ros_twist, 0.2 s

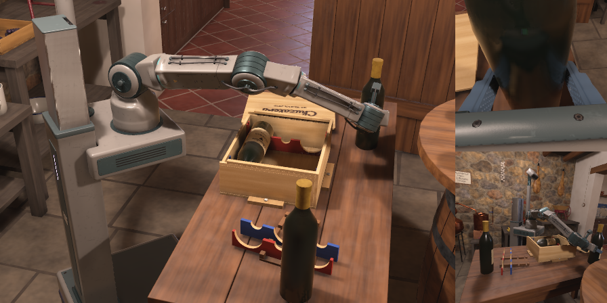R 719 -334 114, 65 64 -41, 70 -71 0, 72. Base. Camera -449 -1513 913, 42 76 -50, 88 -48 0

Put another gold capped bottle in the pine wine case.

twist: {linear: {x: 0.000, y: 0.002, z: 0.085}, angular: {x: 0.03, y: 0.04, z: -0.02}}
gripper: {position: 0.062}
cmd_vel: {linear: {x: 0.000, y: 0.000}, angular: {z: 0.00}}
